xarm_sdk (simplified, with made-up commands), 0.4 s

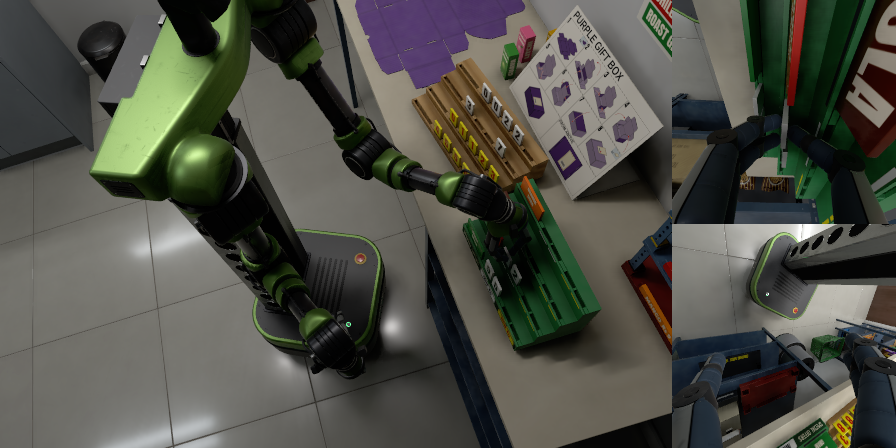R 279 -347 924, -17 47 -87, -52 71 48, 126, tips 0 -75 146, 12 74 147, -12 74 147. L 628 -87 988, 14 -25 -96, 91 41 3, 5, tips 0 12 144, 12 -11 146, -12 -10 146. Base. Camera 497 -622 2210, -22 41 -89, 97 19 -15
right.set_servo_cartesian([279.0, -346.5, 924.5, 151.0, 6.8, -147.7])
right.set_gripper_position(850)
right.move_thumb(0.0, -74.9, 145.6)
right.move_index(11.5, 73.7, 146.7)
right.move_middle(-11.5, 73.7, 146.7)
left.set_servo_cartesian([627.8, -87.3, 988.3, 178.4, 16.5, 113.8])
left.set_gripper_position(34)
left.move_thumb(0.0, 11.8, 144.4)
left.move_index(11.5, -10.6, 146.1)
left.move_middle(-11.5, -10.1, 146.2)
base.move(0.0, 0.0, 0.0)

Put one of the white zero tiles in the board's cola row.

right.set_servo_cartesian([279.0, -346.7, 924.5, 151.1, 6.8, -147.7])
right.move_middle(-11.5, 73.6, 146.7)
left.set_servo_cartesian([609.4, -60.5, 1024.3, 178.3, 16.6, 114.2])
left.set_gripper_position(99)
left.move_thumb(0.0, 16.5, 144.9)
left.move_index(11.5, -15.9, 146.0)
left.move_middle(-11.5, -15.8, 145.9)
base.move(0.1, 0.0, 0.0)
